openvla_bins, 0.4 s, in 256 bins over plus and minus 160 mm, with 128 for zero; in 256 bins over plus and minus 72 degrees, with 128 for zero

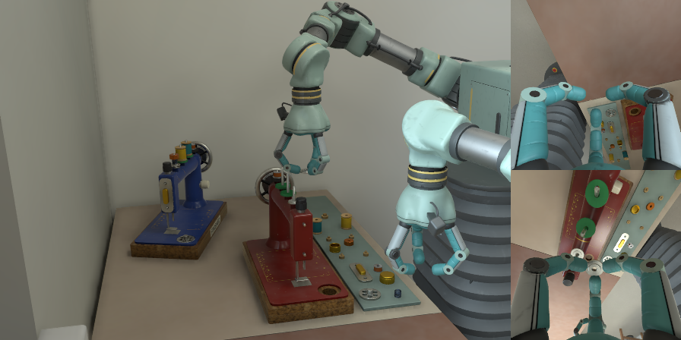R 110 6 1186, 4 96 28, 100 -4 1, 22, tips 0 -22 132, 16 10 132, -15 7 131. L 274 165 930, 3 96 29, -91 14 -38, 33, tips 0 24 133, 21 -12 132, -21 -12 132. Base. Camera 600, -3 -96 -29

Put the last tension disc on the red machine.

115 141 121 128 123 127 13 128 130 126 125 126 124 132 127 124 128 128 128 128 128 128 60 128 128 128 128 128 128 128 128 128 128 128 128
